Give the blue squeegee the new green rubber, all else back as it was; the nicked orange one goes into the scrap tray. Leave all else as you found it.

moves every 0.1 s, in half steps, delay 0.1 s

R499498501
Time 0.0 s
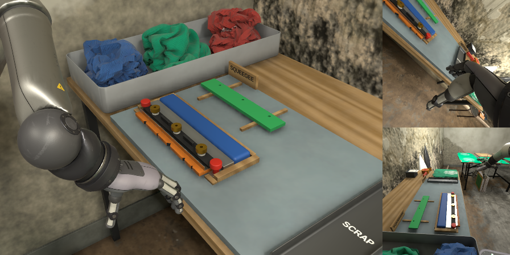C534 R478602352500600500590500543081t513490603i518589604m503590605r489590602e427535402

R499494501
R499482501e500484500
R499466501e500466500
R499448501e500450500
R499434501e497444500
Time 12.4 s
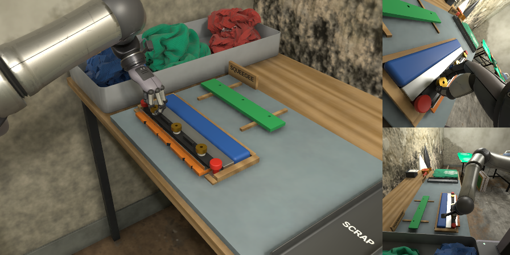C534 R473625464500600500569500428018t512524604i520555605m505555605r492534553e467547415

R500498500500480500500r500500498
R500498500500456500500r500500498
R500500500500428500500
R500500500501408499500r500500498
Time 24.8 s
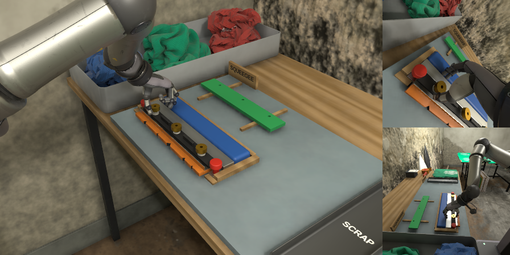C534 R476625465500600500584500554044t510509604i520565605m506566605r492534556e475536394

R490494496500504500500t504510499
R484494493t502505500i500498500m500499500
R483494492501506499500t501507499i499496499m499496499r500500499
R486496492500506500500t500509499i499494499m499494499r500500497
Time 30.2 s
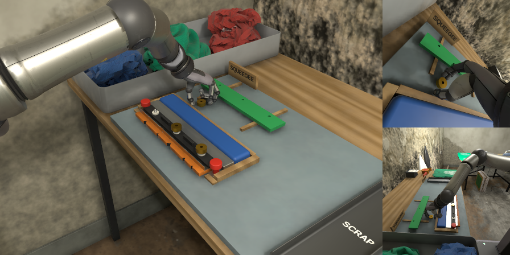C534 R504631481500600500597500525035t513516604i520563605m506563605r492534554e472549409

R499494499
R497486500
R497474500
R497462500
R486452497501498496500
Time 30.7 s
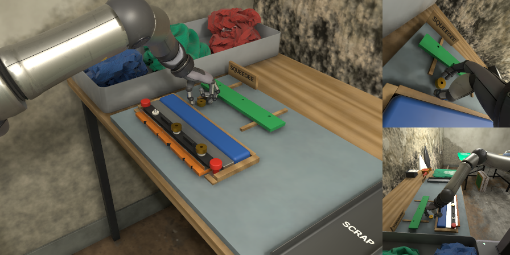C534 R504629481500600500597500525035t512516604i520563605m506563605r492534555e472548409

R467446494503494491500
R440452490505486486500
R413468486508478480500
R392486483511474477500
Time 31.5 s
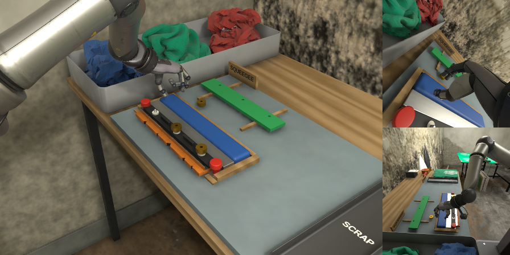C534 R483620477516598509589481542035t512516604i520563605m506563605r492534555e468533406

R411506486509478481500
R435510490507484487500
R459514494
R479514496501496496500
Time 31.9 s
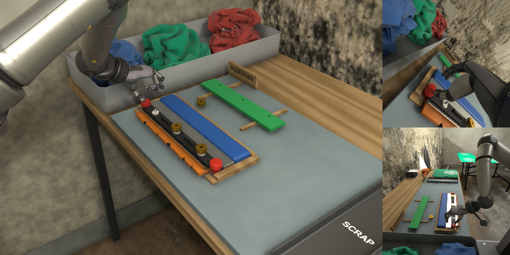C534 R468620475525595518580469552035t512516604i520563605m506563605r492534555e464532409

hold
hold
hold
hold
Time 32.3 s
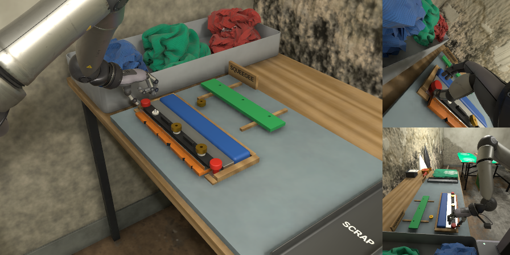C534 R466622475527595519578467553035t512516604i520563605m506563605r492534555e464533411

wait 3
R501516501
R501530501
R501540501
R500538503
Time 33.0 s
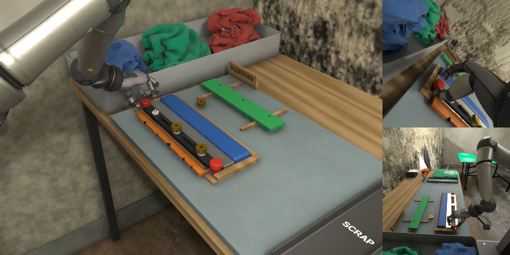C534 R466625475527595519578467553035t512516604i520563605m506563605r492534555e464535412

R499534501
R497528500
R500524500
Rt502496501
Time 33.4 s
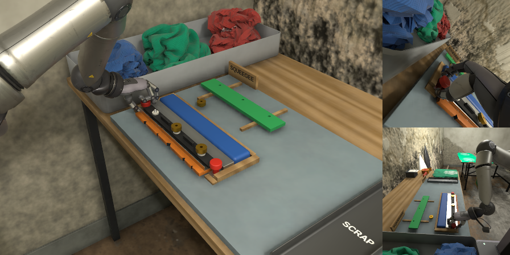C534 R465629475527594519578467553031t511519603i520563605m506564605r492534555e464538414

hold
Rt502494502m499499501
Rt502493502
Rt503492502
R504524501t502501501i500495500m500495500
R504526501
R504530501t501502501i500495500
Rt501502501i500495500m500495500
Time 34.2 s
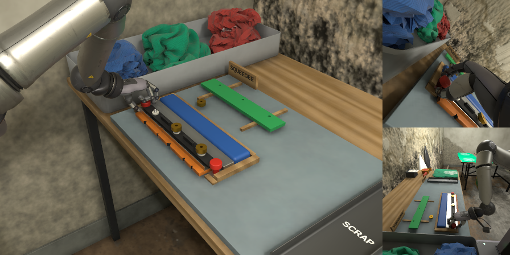C534 R465629475527594520578466553029t512521604i520561605m505563605r492534555e464539414

R503532500t501503500
Rt501503500i500495500m500500501
Rt500504500i500495500
hold
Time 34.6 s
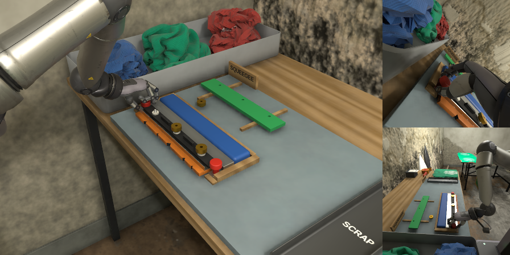C534 R465629475529593521577464552025t512523604i520560605m505563605r492534555e464539415

Ri500494500
Rt500505500i500498500m500499500
hold
Rt500505500
R507528504492500506500t500506500m500499500
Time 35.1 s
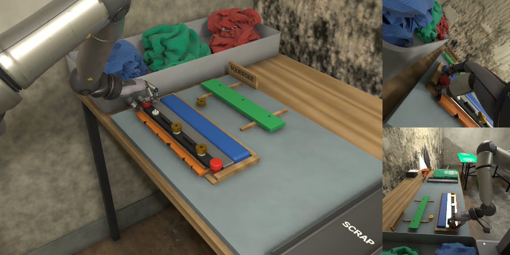C534 R465629475529593521577464552025t512526605i520562606m506565605r492534555e464539415

R507526504489500512500i500497500m500499500
R510524504488500516500t500507499i500497499
R510522504486500517500t500509499
R509520503486500517500t501511496i499495499m500497499
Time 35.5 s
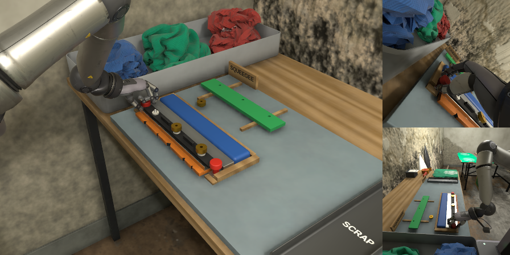C534 R465629475526595519579468553024t512527606i520562605m506565605r492534555e464538414

R507518504485500519500t503526489i499488498m499490498r500500498
R506518503488500516500t505539478i498481495m499483495
Rt506542474i498478494m499481494r500500498
R506520503492500509500r500500498
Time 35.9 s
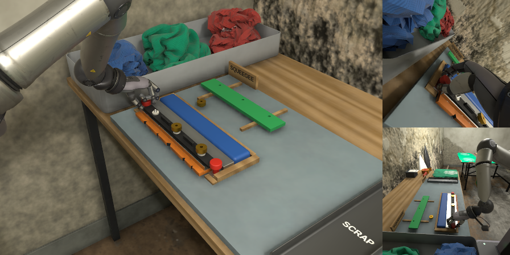C534 R465628475520597514580476554018t513531605i520562605m505560603r492534554e465537412

Rr500500498
Rt505538476r500500498
Rr500500498
R503504506500500500500
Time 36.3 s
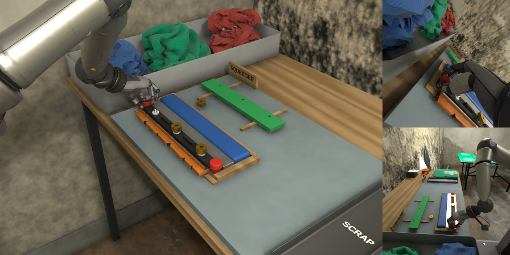C534 R465628475518597513581477554015t515532605i521560604m504559603r492534551e465536412

Rr500500498
hold
Ri497483495r500501498
hold
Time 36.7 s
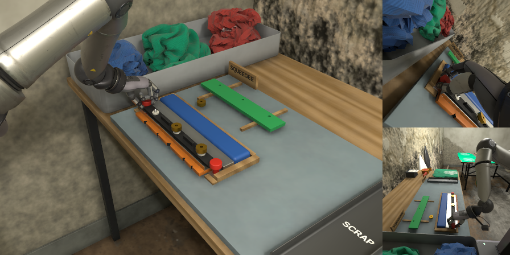C534 R465628475519597514581476554014t515532605i521558604m504558603r492534549e465536412

hold
R506512506494500506500
R509522505490500510500r500501499
R510524507489500512500
R510526504
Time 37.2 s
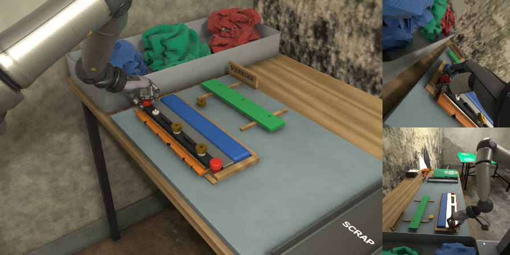C534 R465628475518597513581478554014t515532605i520558604m504558603r492536548e465536412

hold
hold
R509526505490500507500
R509524505488500513500t506542470i497480494m501484494
R509524505486500514500t506543469i497479494
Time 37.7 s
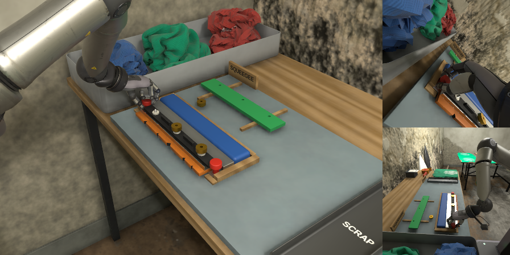C534 R465628475517598512581479555014t515531605i520558603m504558603r492536547e465536412

R509524505486500517500t506544468
R509524505
hold
hold
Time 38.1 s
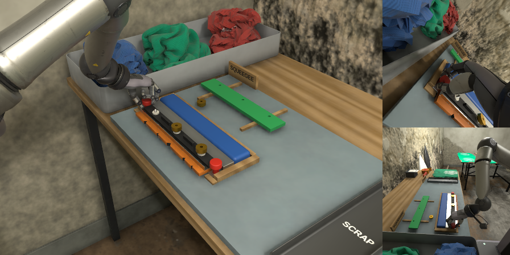C534 R466628475513599510582484555015t515530605i521557603m505557603r492536547e465536411

hold
R507524504489500512500
R509524505486500514500
R509522505485500519500
R509522505485500519500
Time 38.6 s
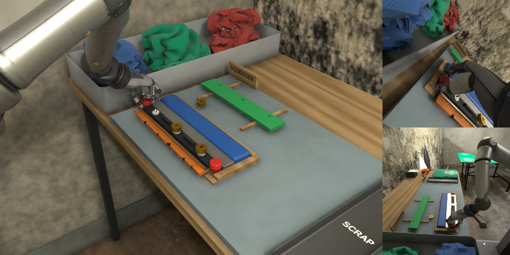C534 R466628475511599508582486555015t515529605i521557603m505557603r492536547e466535410

hold
hold
hold
hold
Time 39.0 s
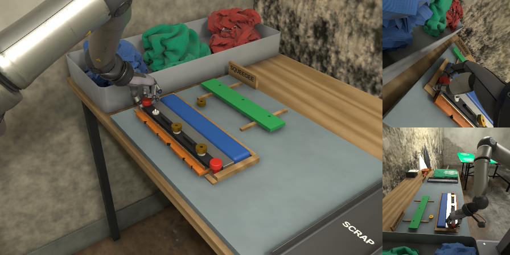C534 R466628475506600505582492556015t515528606i521554602m505556602r492536547e466535410

R506522503489500512500
R507522504488500513500
R507522504486500517500
R507522504486500517500
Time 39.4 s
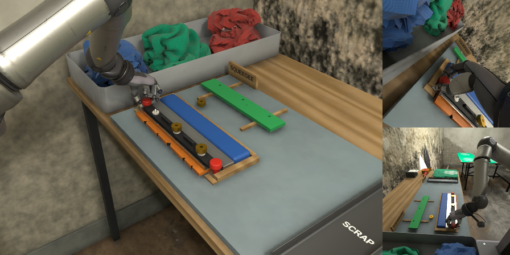C534 R466628475505600504583494556015t515527606i521554602m505556602r492536547e466535409

hold
hold
hold
hold
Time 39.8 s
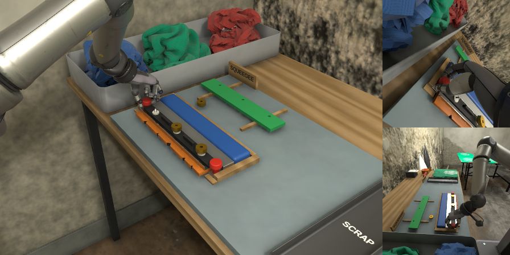C534 R466628476501600501583499556016t515526606i520553601m505555601r492536547e466535409

R504520501492502512500
R506520503489502514500t505549466i497485497
R506520503486500517500
R506520503486500517500
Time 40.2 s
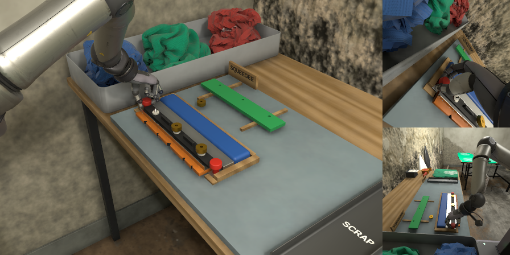C534 R466628476498600499583502556016t515525606i520553601m505555601r492536547e466535409

hold
hold
hold
hold
